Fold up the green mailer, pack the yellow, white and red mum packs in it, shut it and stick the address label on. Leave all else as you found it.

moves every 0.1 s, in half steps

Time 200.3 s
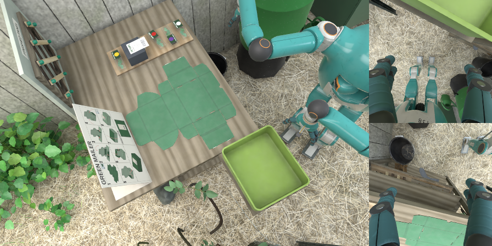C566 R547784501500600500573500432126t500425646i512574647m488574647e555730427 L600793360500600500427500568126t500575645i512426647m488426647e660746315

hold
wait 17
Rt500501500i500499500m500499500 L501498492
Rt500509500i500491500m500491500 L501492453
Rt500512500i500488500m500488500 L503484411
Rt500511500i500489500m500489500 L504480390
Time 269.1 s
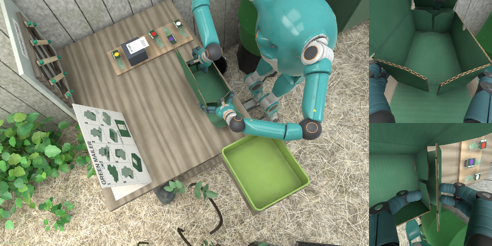C566 R487786461469587538465452581029t500477629i512522630m488523631e496717510 L508806414463544582591500541126t500591634i512415639m488418641e604773354

R475438552444502476500 Lt500494504m500504502
R474450556444502474500i500499500 Lt500493504i500505503m500505503
R474468556444500476500i500501500 Lt500493504i500506503m500506503
R472482557444500476500i500501500 Lt500492504i500506503m500508503
R472498559446500474500e530536649 Lt500492505i500507504m500509504
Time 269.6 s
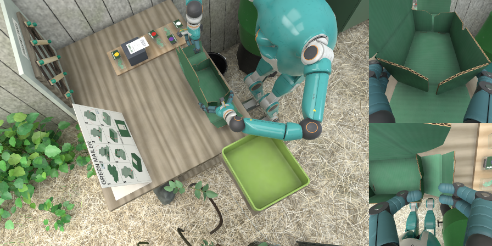C566 R481775475491599487461509592028t500477629i512521630m488522631e493719556 L508806414463544582591500541126t500589636i512417640m488419642e604773354

R472506559444500474500 Lt500491505m500509504
R472526557442502476500 Lt500490505i500507503m500510504
R470546557442502476500 Lt500488506i500508504m500511505
R471564553444502478500
R471574549447504482500 Lt500490505i500506503
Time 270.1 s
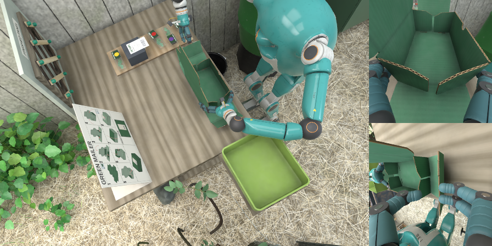C566 R473784489511578438470562573028t500477629i512522631m488522631e506731588 L508806414463544582591500541126t500589636i512418641m488420642e604773354

R477556536462504489500 Lt500492504i500505502m500510504
R488522514485502496500 Lt500494504i500503502m500509504
L500502500t500494503i500502501m500508503
R502500498
R502502500500500500500 Lt500496503i500502501m500507503
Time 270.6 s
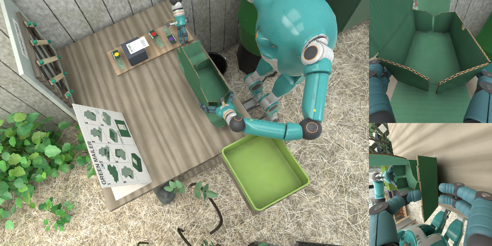C566 R470791494513566426474574562028t500477629i512522631m488522631e509734592 L508806414463544582591500541126t500589636i512417641m488420643e604773354

R502526498492498497500
R501558496480496491500 Lt500494504i500503502m500509504
R507564481482496490500 Lt500495503i500502501m500507503
R518546459491498495500e474524476 Lt500496502i500501501
R526522442e476510473 Lt500497501m500504501
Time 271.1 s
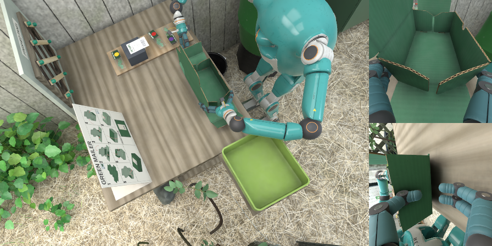C566 R472802489518557420477582553028t500477629i512522631m488522631e504740589 L508806414463544582591500541126t500590636i512417641m488420643e604773354

R529500437e478504477 Lt500498501i500499500m500502501
R530488441e480498477
R526482444t500501500e482494476 Lt500496503i500502501m500504502
R524480446502500502500e482490474 Lt500494504i500504502m500507503
R525482450e482488472
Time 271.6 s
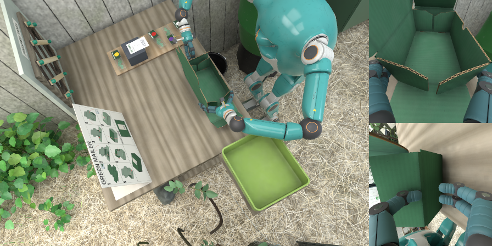C566 R479799473518557420476582553028t500477629i512522631m488522631e499739582 L508806414463544582591500541126t500590635i512415640m488419642e604773354

R522488454507500503500t500500501 Lt500496503i500502501m500506503
R520492459509500505500 Lt500497502i500501500m500504502
R515500465516500510500t500499502 Lt500498501m500502501
R513510476524502513500 Lt500498501m500501501
R510518484529506518500t500497504 Li500500501m500501500
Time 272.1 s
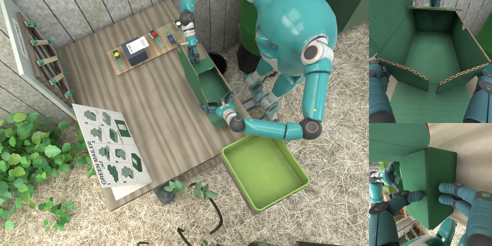C566 R484798463513567427472573562026t500478628i512522631m488522631e495732572 L508806414463544582591500541126t500591635i512416640m488419642e604773354

R505522491528508524500 Li500501501m500503502
R500520498526510526500t500499502 Lt500497502m500504502
R500522500524512527500
R500522500522512529500e497464450 Lt500498501m500503501
R498522500523510531500t500502500 Li500501500m500502500
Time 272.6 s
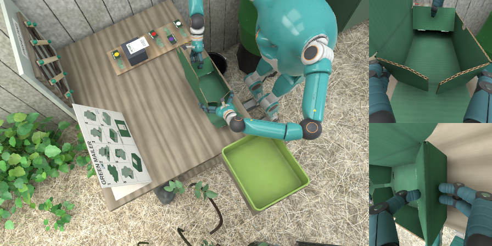C566 R485802462489582444463549579030t500475631i512522631m488522631e495717559 L508806414463544582591500541126t500591635i512415640m488419642e604773354

R496522501522510529500t500503499 Lm500501500
R498522498521508529500i500498500 Lm500501501
R498524500521508529500t500504497m500498499 Lt500499501i500501501m500501501
R498526500521506529500t500507496i500496498m500496498 Lt500501500i500500501m500500501
R498524502518504526500t500508496i500495498m500494498e493502436 Lt500502498i500499499m500499499
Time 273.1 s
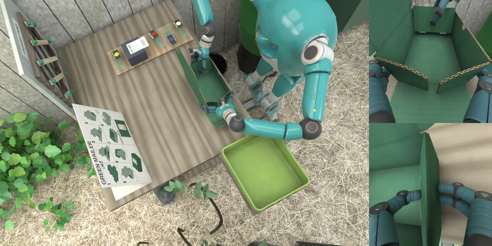C566 R484808462463585462459522589026t500477629i512520630m488521630e491717544 L508806414463544582591500541126t500592635i512414639m488418642e604773354

R499524504515502522500t500509496i500494497m500493497 Li500499499
R499522506514502514500m500494498
R499520506513502508500t500507498m500494499 Lt500499500
R499516506511500504500i500496499 Lt500497502i500497498m500495496
R499514508508500503500i500496500 Lt500498502m500494496
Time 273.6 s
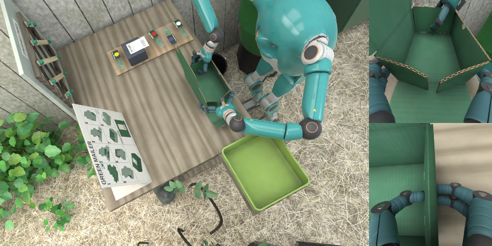C566 R483811462451583472458507591016t500483627i512516628m488516628e491717533 L508806414463544582591500541126t500592634i512413638m488416640e604773354

R497516508506502501500t500505499i500495500m500495499
R499518506504502501500t500506499m500495499
R499520506t500506499i500496499 Lt500499501
R499524504t500507498i500495499m500495499
R499526506m500495499
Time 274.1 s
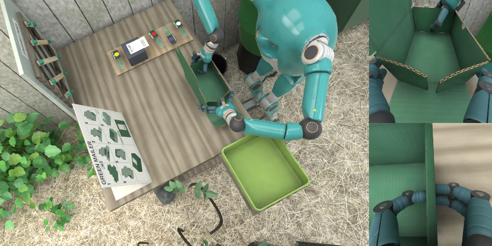C566 R483812463451583475459503591010t500486627i512514628m488514628e491717532 L509806414463544582591500541126t500591635i512410637m488411637e604773354

R499528506i500495499
R499530506t500505498i500494499m500494499
hold
Rt500504499m500494499
Ri500494498m500494498
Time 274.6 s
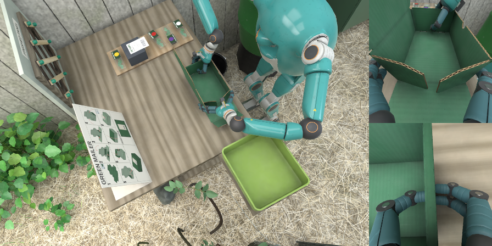C566 R483812463452584476460503591005t500490626i512513629m488513629e491717531 L509806414463544582591500541126t500591635i512410636m488411637e604773354

hold
Lt500499501
Li500501500
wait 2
L496500499
hold
L496500499
Lt500498501
hold
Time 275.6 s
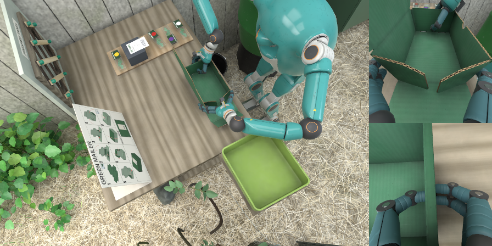C566 R483812463452584476460503591005t500491626i512513629m488513629e491717531 L508806414463544582591500541126t500591635i512411636m488411637e604773354

Rt500502499i500495499 Lt500504496i500493496m500493496
R496526503t500501500m500495499 Lt500511490i500487492m500487492
Ri500496499m500496499 Lt500513488
R496528503 Lt500508492
Rt500501500 Lt500503498
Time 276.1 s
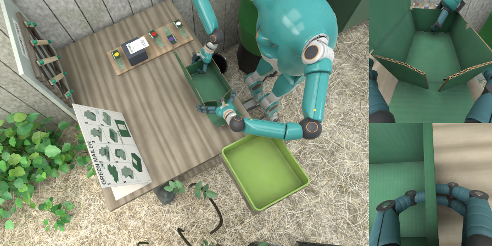C566 R483813463452584476460503591005t500490627i512513629m488513629e491717531 L508806414463544582591501541126t500600627i512399629m488399629e604773354

R498530502t500500501 Lt500501499
Lm500499499
R496532503i500497500
Rm500497500
R497534505497498505500t500500499
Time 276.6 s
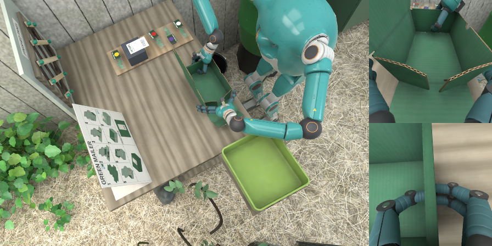C566 R484813463452585476459503591006t500490628i512513629m488513629e491717531 L508806414463544582591501541126t500602626i512399629m488398629e604773354

hold
R497536505m500496499
hold
R495536505
R495536505
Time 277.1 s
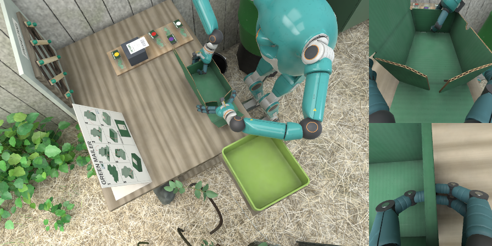C566 R484813463453585476459503591007t500489627i512513630m488514630e491717531 L508806414463544582591501541126t500602626i512399629m488398629e604773354

hold
L496502499
hold
hold
hold
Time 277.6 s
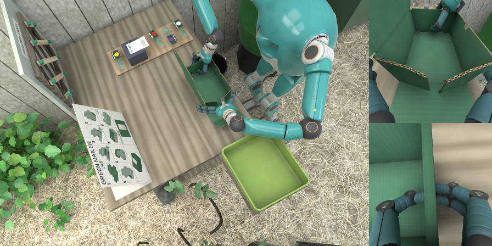C566 R484813463453585476459503591007t500490627i512513630m488514630e491717531 L508806414463544582591501541126t500602626i512399629m488398629e604773354

R491526509498496514500t500502499i500495498m500495498
R490518514499494518500t500508495i500490495m500490495
R492518513496494517500t500514491i500485492m500485492
L502498498
Rt500516490i500484491m500485492 L513492482
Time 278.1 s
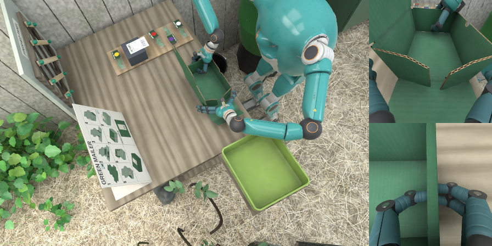C566 R483812464450583475456501590005t500490627i512512630m488511630e491717532 L508805414463544582591501541126t500602626i512399629m488398629e604773354

L525486462500498500500e535494493
L531484453e543498492
Re493518491 L530486455500498498500e539494492
L518490473
hold
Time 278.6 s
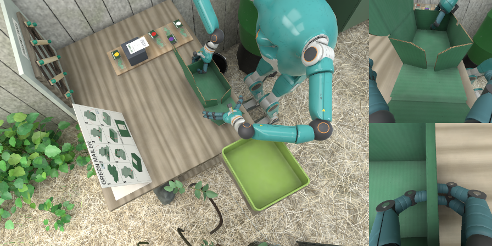C566 R483812464450583475457501590004t500490627i512511630m488511630e492716531 L516801403461544581590500543126t500602626i512399629m488398629e613771352

hold
hold
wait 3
L498504502
hold
hold
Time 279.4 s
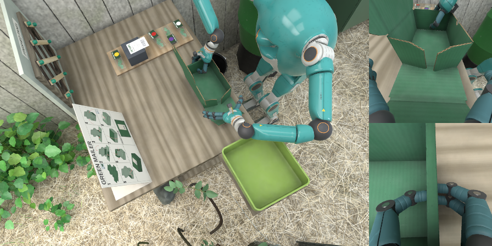C566 R483812464450583475457501590004t500490627i512511630m488511630e492716531 L516802404462544581590500543126t500602626i512399629m488398629e613771352

hold
Lt500499501i500500501m500501501
Lt500493507i500507506m500508506
Lt500484514i500517513m500518513
Lt500477518i500525516m500524516
Lt500479514i500522513m500522513
Li500515507
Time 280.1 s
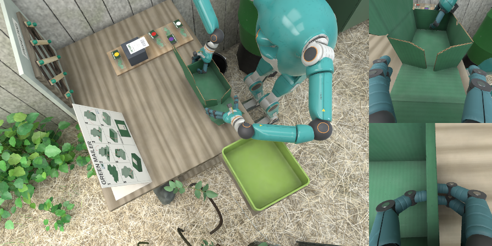C566 R483812464450583475457501590004t500490627i512511630m488511630e492716531 L516802404462544581590500543126t500579644i512422645m488421645e613771352

Li500507503
hold
hold
R476522514
R461522520
R449520522
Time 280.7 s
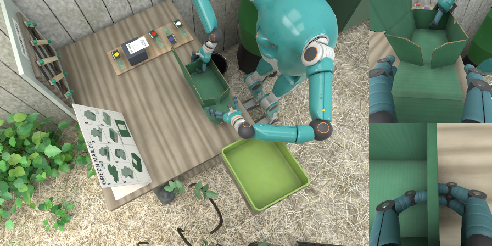C566 R481813465451583475457501590004t500489627i512512630m488510630e491716534 L516802404462544581590500543126t500575645i512426647m488426647e613771352

R446520520
R446520520498496510500
R448518520t500512492i500488493m500489493
R464518515t500504498i500496498m500496498
Rt500499500i500501500m500501500
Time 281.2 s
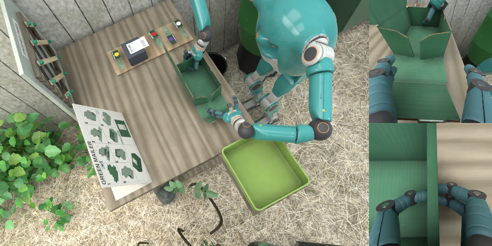C566 R471813468451583475456501590005t500489627i512512630m488510630e491717540 L516802404462544581590500543126t500575645i512426647m488426647e613771352

Rt500498500i500502500m500502500
Rt500497500i500503500m500504500
Rt500496500i500504500m500505500
Rt500487502i500511500m500511500
Ri500509500
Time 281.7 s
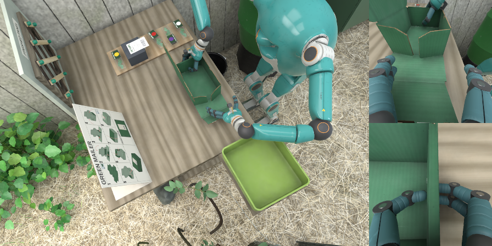C566 R470812468449582474455501590016t500483628i512517631m488516630e491717540 L516802404462544581590500543126t500575645i512426647m488426647e613771352

Rt500492502
Rt500497500
hold
hold
R493520507499500504500t500498500i500503500m500503500
R497514508504500499500t500491502i500511503m500511504
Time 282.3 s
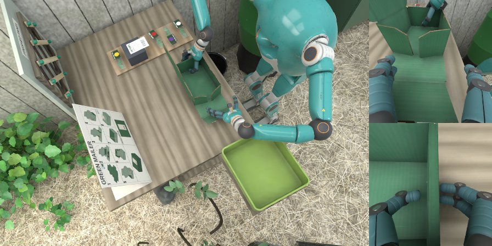C566 R470812468450582474455500589032t500475629i512524631m488523630e491717540 L516802404462544581590500543126t500575645i512426647m488426647e613771352

R501506508511500492500t500488509i500519515m500519515
R503498506512500486500t500478516i500521515m500521515
R505490505510500486500t500480513i500515510m500515510
R504490501507500491500i500510504m500511504 L500500500
R502496500t500494502
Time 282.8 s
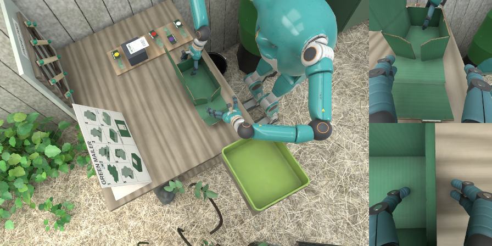C566 R472811470459590483455496589080t500450645i512547646m488547646e493713538 L515801404462544581590500543126t500575645i512426647m488426647e613771352

Ri500504501
R500502500t500499499
Rt500499500
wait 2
R500502502
hold
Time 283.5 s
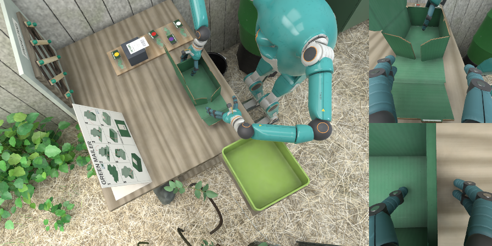C566 R472811470459590483455496589087t500447645i512551647m488551646e493713538 L515802404462544581590500543126t500575645i512426647m488426647e613771352

R500502500
hold
hold
R507500493507502491500 L484482502492494489500t500492500i500508500m500509500
R514498488516504484500 L468464505483488478500t500488500i500512500m500512500
R516498484517504481500 L462456506480486475500t500489500i500511500m500511500
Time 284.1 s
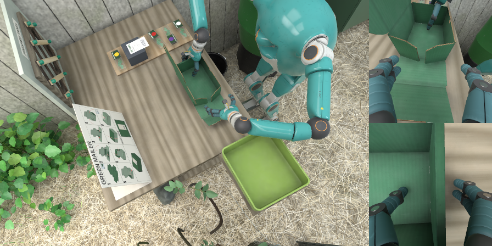C566 R474811468466594490457493590087t500447646i512551647m488551646e493712535 L511797404463555575588495548114t500566646i512435647m488436647e609766352

R516500484515502482500 L466462503482484474500t500491499i500510499m500511499
R514502488514502484500 L475468498486482474500t500493500i500511500m500511500
R511502492510502488500 L485476492492480475500t500494500i500511500m500511500
R507506495507502493500 L496484486498476476500t500494500i500512500m500512500
R504508497504500497500 L503490481503474479500t500493500i500511498m500512497
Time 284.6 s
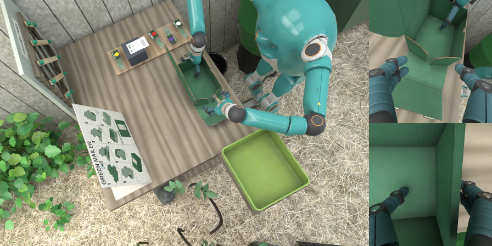C566 R477811466477597499458490590085t500449645i512551647m488551646e493713528 L507790402465569563574479564088t500556646i512451647m488451647e601756352

R502510500 L509496478505474479500t500493500i500511494m500512493
R500512502t500498500 L511496478507472479500t500492500i500512488m500512487
R500514502t500497500 L511496478507472479500t500492499i500513486m500512487e518476497
R501516504 L511498476507472479500t500491495i500511489m500511490
R501518504t500496500 L511496476507472479500t500491491i500511494m500510495
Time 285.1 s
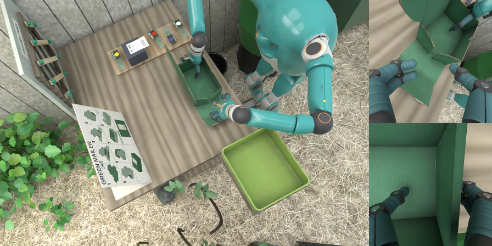C566 R477811466477597498457492590084t500450645i512551647m488551646e493713528 L510789396463573558548462579056t500543643i512470632m488471631e605750351

R501520504 L511498476507472479500t500490488i500503498m500502498
R501522504t500495501 L509496476507472479500t500488488i500505500m500504500
R501522504t500494501 L509498476507472479500t500490492i500503500m500503500
R501524504 L509502478507472479500t500492496
R501526504t500493501 L509506478507472481500t500494499
